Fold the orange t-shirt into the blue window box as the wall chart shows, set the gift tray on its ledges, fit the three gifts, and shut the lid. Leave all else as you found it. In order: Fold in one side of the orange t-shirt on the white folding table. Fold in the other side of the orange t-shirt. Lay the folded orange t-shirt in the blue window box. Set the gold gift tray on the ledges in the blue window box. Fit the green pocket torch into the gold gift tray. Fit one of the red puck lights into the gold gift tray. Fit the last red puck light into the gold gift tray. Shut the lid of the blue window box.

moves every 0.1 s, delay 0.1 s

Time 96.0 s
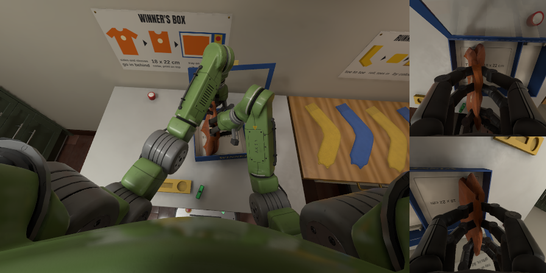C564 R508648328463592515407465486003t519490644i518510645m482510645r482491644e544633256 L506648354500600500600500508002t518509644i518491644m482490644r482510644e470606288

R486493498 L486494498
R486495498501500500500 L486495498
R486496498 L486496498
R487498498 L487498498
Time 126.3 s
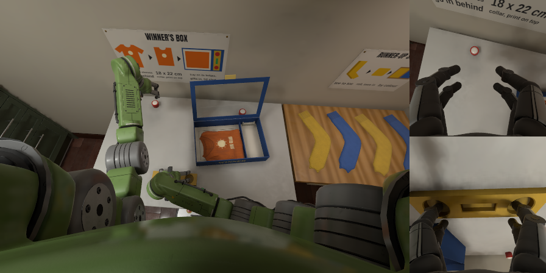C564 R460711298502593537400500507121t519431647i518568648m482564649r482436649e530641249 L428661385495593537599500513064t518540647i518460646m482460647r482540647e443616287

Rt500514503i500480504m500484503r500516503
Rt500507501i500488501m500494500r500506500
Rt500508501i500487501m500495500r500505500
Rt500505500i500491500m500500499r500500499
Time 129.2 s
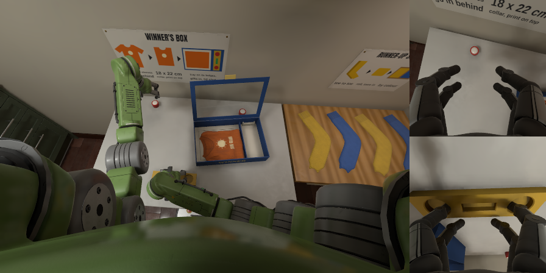C564 R460711298502593537400499507099t518445647i518561647m482535647r482464647e530642248 L428661385495593537599500513064t518540647i518460646m482460647r482540647e443616287

Rt500508500i500489501m500511500r500489500
Rt500506501i500490501m500509500r500491500
Rt500505501i500491501m500507500r500493500
Ri500492501m500505500r500495500
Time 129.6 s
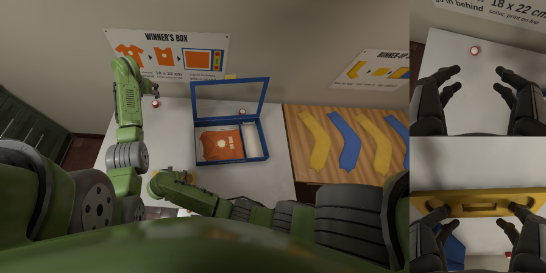C564 R460711298502593537400499507101t518444646i518561646m482547647r482453648e530641248 L428661385495593537599500513064t518540647i518460646m482460647r482540647e443616287

Rt500505500i500493501r500496499
Rm500503499r500497499
Ri500494501
R501499499r500498500
R501497499t500504501m500501500
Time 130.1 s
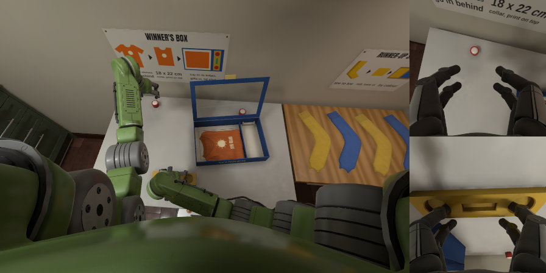C564 R460711298502593537400500507101t518444646i518562646m482551647r482448647e530641248 L428661385495593537599500513064t518540647i518460646m482460647r482540647e443616287

R501494499m500501500
R501492499
R501492499t500506500i500490501m500497500r500503500
R501491499t500509500i500485501m500494500r500507500
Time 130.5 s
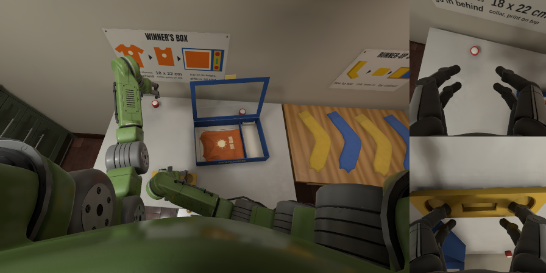C564 R460709298502593537400500507102t518444647i518562646m482552647r482447647e531641248 L428661385495593537599500513064t518540647i518460646m482460647r482540647e443616287

R502491500t500510500i500484502m500492501r500508500
R502492500t500509501i500488502m500496501r500504501
R502492499t500507500i500490501m500501500r500499500
R502492499t500506500i500491501m500504500r500496500
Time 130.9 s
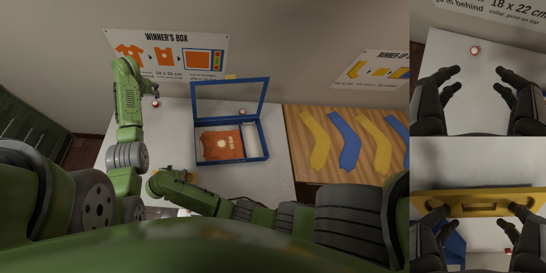C564 R460705298502593537400500507100t518444646i518561646m482545647r482454647e531641248 L428661385495593537599500513064t518540647i518460646m482460647r482540647e443616287

R502494499i500492501
R502495499t500505501i500493502m500504500r500496500
R502496499
Ri500494501
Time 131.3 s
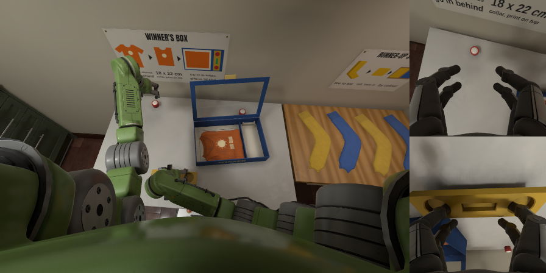C564 R461703298502593537400500507101t518444646i518562646m482550647r482449647e532641248 L428661385495593537599500513064t518540647i518460646m482460647r482540647e443616287

R501499499m500502500r500498500
hold
Ri500493501
R502499499t500507500i500486502m500495500r500505500
R506498498t500510500i500483502m500491500r500509500
R509497497t500511500i500481502m500490500r500510500
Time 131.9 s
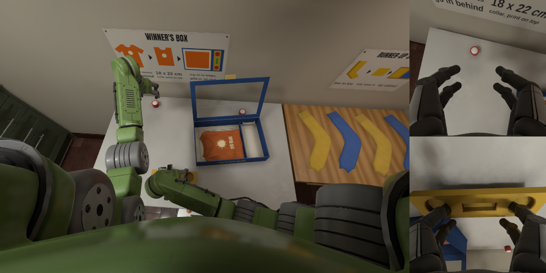C564 R462702298502593537400500507101t518444646i518561646m482547647r482452647e533641247 L428661385495593537599500513064t518540647i518460646m482460647r482540647e443616287

R510497496500501500500t500510500i500486501m500496500r500504500
R511497496t500508500i500488501m500502500r500498500
R512496496t500506500i500490501m500505500r500495500
R513497496500501500500i500491502m500506500r500494500
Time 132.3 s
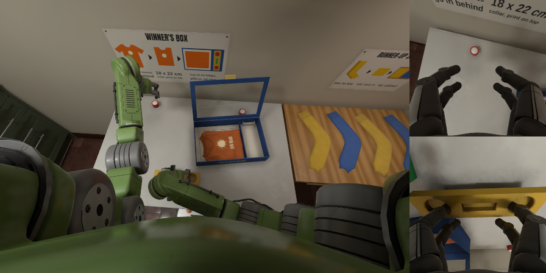C564 R466701297503593537400500508100t518445646i518561646m482544647r482455647e537642246 L428661385495593537599500513064t518540647i518460646m482460647r482540647e443616287

R513496496t500505501i500492502m500505500r500495500
R514496496500502500500i500493501r500496500
R515496497i500493501m500503500
R516495497500502500500r500498499
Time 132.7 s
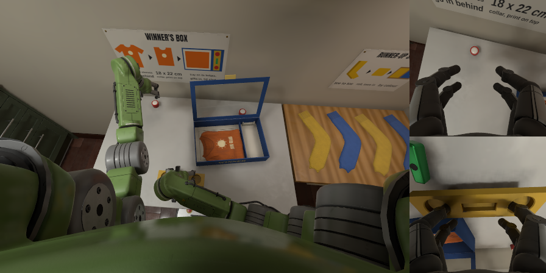C564 R471700296503593537400500510101t518444646i518561646m482550647r482449647e542642244 L428661385495593537599500513064t518540647i518460646m482460647r482540647e443616287

R518495497500503500500t500505500i500494500
R518495497500503499500i500493501
R518495497500503499500t500506500i500491501m500499499r500501500
R519495497500503500500m500498500
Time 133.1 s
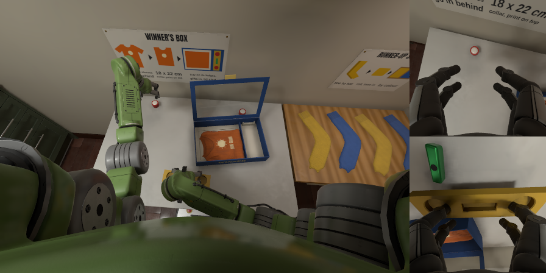C564 R480697295505593536401500514101t518444646i518562646m482551647r482448647e548642242 L428661385495593537599500513064t518540647i518460646m482460647r482540647e443616287

R520495497500503500500r500502501
R521494498500504500500r500501500
R522493499500506500500t500505500i500492501m500501500r500499500
R522493499500507500500m500502500
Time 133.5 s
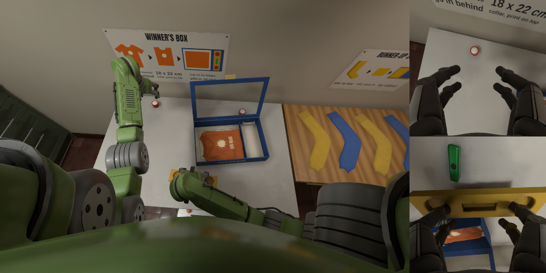C564 R488695294507593536402500519101t518444646i518562646m482549647r482450647e554641239 L428661385495593537599500513064t518540647i518460646m482460647r482540647e443616287

R522493499500509499500i500493502
R523492500501510499500t500505501i500494501r500499500
R524492501501511500500m500501500r500499500
R525493502500512500500i500492501m500499500r500501500
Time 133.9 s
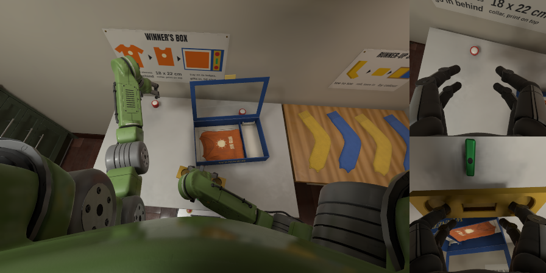C564 R498692294512593535405500532101t518444646i518562646m482551647r482448647e559640236 L428661385495593537599500513064t518540647i518460646m482460647r482540647e443616287

R525493502500512499500t500507501i500489502m500497500r500503501
R526494503500513499500t500508500i500486502m500495500r500505500
R527495503500513500500i500487502
R527495505500513500500i500489501m500498500r500502500
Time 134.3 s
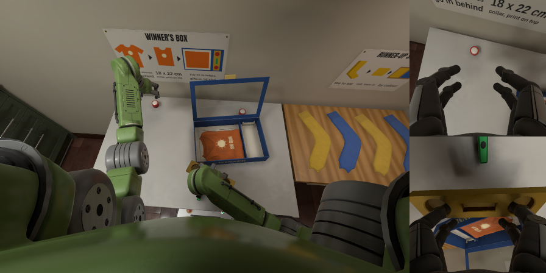C564 R509689296518593532413500550101t518444646i518561646m482548647r482452647e562639232 L427661385495593537599500513064t518540647i518460646m482460647r482540647e443616287

R528496508500513499500t500506500i500490501m500501500r500499500
R529496512501513499500i500492501m500503500r500497500
R531497515501514500500t500505501r500497500
R531497517500515500500i500493501m500503500r500497500
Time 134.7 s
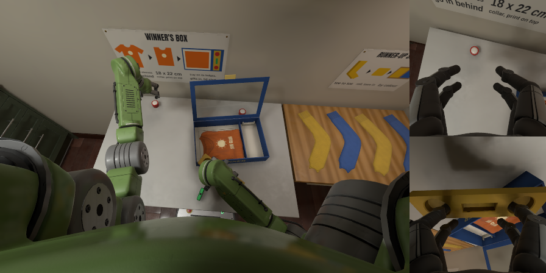C564 R524687301524593527427499568101t518444646i518561646m482549647r482450647e560639228 L427661385495593537599500513064t518540647i518460646m482460647r482540647e443616287

R530497519500515499500i500494501m500503500r500497500
R530497520500514499500
R528498521501513499500
R527499521501513499500
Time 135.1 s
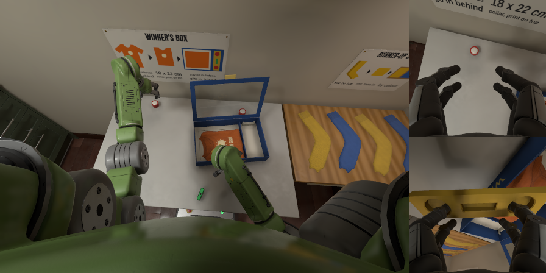C564 R535687309529593521441500581101t518444647i518562646m482551647r482448647e554640230 L428661385495593537599500513064t518540647i518460646m482460647r482540647e443616287

R525499520500513499500t500506500i500491501m500498500r500502500
R524499520500512499500i500490502m500497500r500503500
R524500521501512500500t500507500i500489502m500496500r500504500
R523500522501512500500
